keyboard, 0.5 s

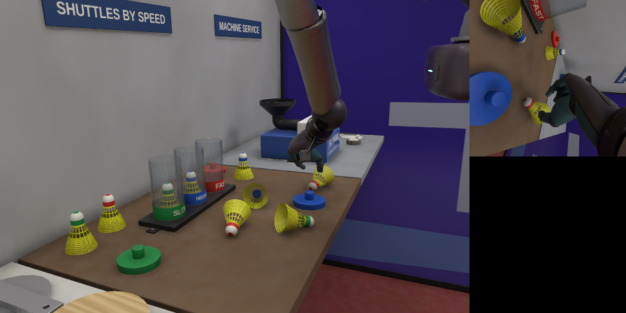R 197 300 1007, 41 79 46, -75 0 66, 23, tips 15 20 124, 15 73 125, 7 44 74, -10 40 66, -22 39 60. Base. Camera 1172, -1 25 97, 100 4 0

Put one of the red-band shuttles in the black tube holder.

> d7 f50 w9 x7 thumb 0 5 0 index 0 -5 0
